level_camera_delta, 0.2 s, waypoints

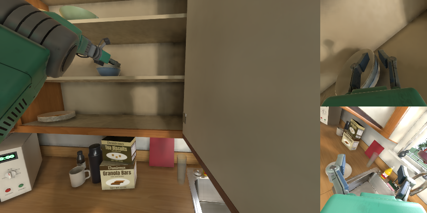R 285 297 260, -58 7 81, 76 -31 57, 116. L -272 -146 706, 35 19 91, 85 34 -40, 26. Base. Camera 625, 0 17 99, 100 0 0

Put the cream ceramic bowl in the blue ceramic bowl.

R500500500500500500500 L510482476500506500503 B500500500
